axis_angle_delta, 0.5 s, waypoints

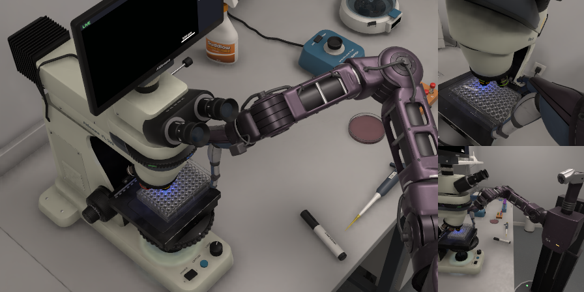R 470 -358 216, 30 27 -91, 77 -64 6, 81, tips 15 -1 105, 21 113 89, 2 91 105, -12 101 98, -30 101 74. Camera 453 492 1298, -2 -64 -77, -100 5 -2

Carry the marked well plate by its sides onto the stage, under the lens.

position: 1.2 0.5 0.0; rotation: 0.07 -0.76 -0.65 0.7; gripper: 7.6; thumb: -0.1 0.7 0.1; index: 0.0 0.0 0.0; middle: 0.0 -0.8 0.1; ring: -0.1 0.1 0.0; little: 0.0 0.0 0.0
